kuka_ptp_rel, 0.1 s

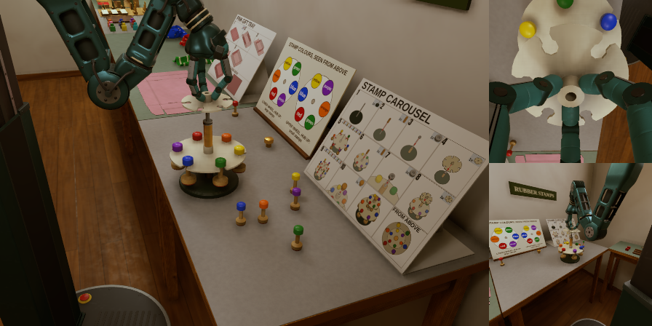R joints -11 11 140 -15 -112 -169, 401 35 1112, -1 -1 -100, -98 19 1, 20, tips 0 -18 152, 16 9 152, -16 9 152. Torso joints 827. Base. Camera 452 -903 1451, 4 87 -49, 100 -3 2

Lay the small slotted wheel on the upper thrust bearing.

PTP_REL {A1 -0.09, A2 -0.40, A3 -0.37, A4 0.03, A5 0.74, A6 0.28}
GRIP(5.1)
